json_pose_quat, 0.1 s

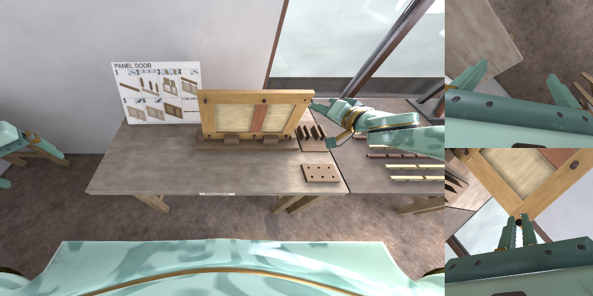R 523 -316 277, 87 25 -43, 0 86 50, 12. L 302 496 263, 0 0 -100, -71 70 -1, 108. Base. Head 0 55. Camera 122 0 612, 57 0 -82, 0 -100 0
{"right": {"position": [0.523, -0.316, 0.277], "rotation": [0.483, 0.132, 0.836, 0.225], "gripper": 0.012}, "left": {"position": [0.302, 0.496, 0.263], "rotation": [0.002, -0.384, 0.923, -0.002], "gripper": 0.108}, "base": [0.000, 0.000, 0.000], "head": [0.001, 0.961]}

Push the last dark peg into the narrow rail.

{"right": {"position": [0.526, -0.312, 0.271], "rotation": [0.486, 0.131, 0.834, 0.226], "gripper": 0.000}, "left": {"position": [0.302, 0.497, 0.263]}}
